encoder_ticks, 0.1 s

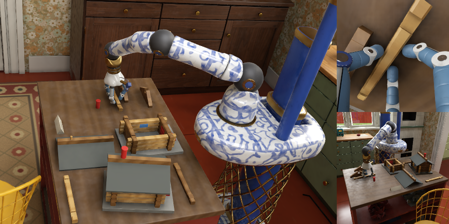R joints 24 75 -41 68 42 57 -69, 432 -415 19, -13 0 -99, 99 2 -13, 32, tips 0 -23 146, 21 12 146, -21 12 146. Torso joints 545. Base. Camera 878 1086 1077, -36 -74 -57, -93 32 17
2327,2901,1583,2817,2529,2700,1264,32,0,-23,146,21,12,146,-21,12,146,545,0,0,2048

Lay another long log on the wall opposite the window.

2328,2904,1585,2816,2530,2696,1264,25,0,-19,146,17,10,146,-18,10,146,545,0,0,2048
